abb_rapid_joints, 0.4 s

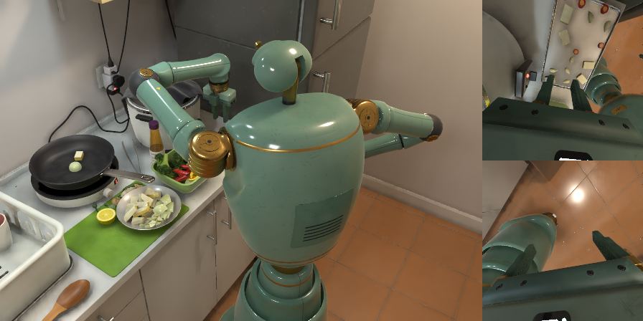R joints -16 74 -37 136 50 -77 85, 182 -321 711, 0 0 -100, 0 -100 0, 110. L joints 117 21 -102 101 134 -96 50, 465 49 1011, 2 -4 -100, -82 -57 1, 33. Torso joints 288. Base. Camera -798 551 1869, 71 -33 -61, -41 -91 1
T_ROB_R: MoveAbsJ [-16.1,74.0,-37.0,136.0,50.3,-76.8,84.5], vmax, fine, tool0;
T_ROB_R: g_MoveTo 110.0;
T_ROB_L: MoveAbsJ [116.7,21.3,-101.7,100.6,133.6,-95.8,50.3], vmax, fine, tool0;
T_ROB_L: g_MoveTo 33.4;
Set_torso [288.1];
Set_base [0.0,0.0,0.0];

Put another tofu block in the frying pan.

T_ROB_R: MoveAbsJ [-16.1,74.0,-37.0,136.0,50.2,-76.7,84.5], vmax, fine, tool0;
T_ROB_L: MoveAbsJ [106.9,5.0,-100.9,75.1,129.8,-97.4,36.9], vmax, fine, tool0;
Set_base [0.0,0.1,0.0];
